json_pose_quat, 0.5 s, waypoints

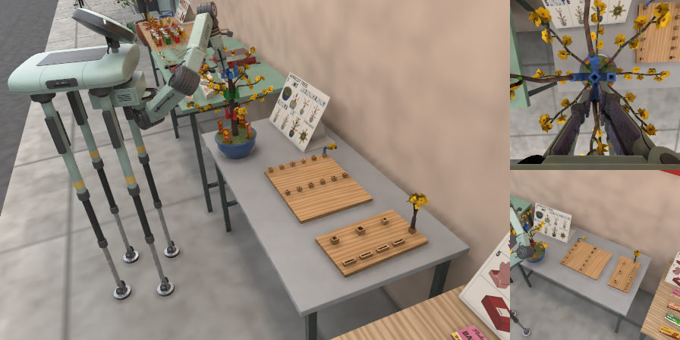R 586 107 459, 14 3 -99, 24 -97 1, 12. Base. Camera 670 -1701 1070, 1 83 -56, 99 -7 -8
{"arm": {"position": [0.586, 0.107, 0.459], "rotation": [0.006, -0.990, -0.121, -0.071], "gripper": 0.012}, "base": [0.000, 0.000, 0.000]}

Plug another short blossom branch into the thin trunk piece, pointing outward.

{"arm": {"position": [0.586, 0.111, 0.462], "gripper": 0.000}}
